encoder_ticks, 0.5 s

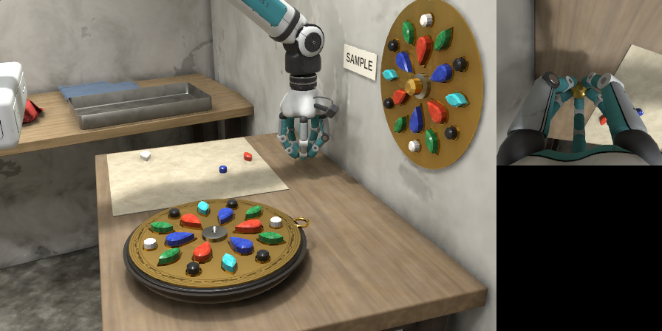R joints -8 63 65 0 51 -131, 733 94 46, 1 0 -100, -75 66 -1, 23, tips 0 -19 146, 18 -5 147, 11 15 146, -12 16 147, -18 -6 146. Torso joints 748. Base. Camera 258 -916 470, 30 88 -38, 94 -33 -3
1958,2765,2788,2045,2634,562,23,0,-19,146,18,-5,147,11,15,146,-12,16,147,-18,-6,146,748,0,0,2048

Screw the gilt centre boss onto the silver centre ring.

2053,2565,3118,2047,2509,460,8,0,-9,141,3,-2,139,3,4,139,-3,5,139,-5,-1,139,748,0,0,2048
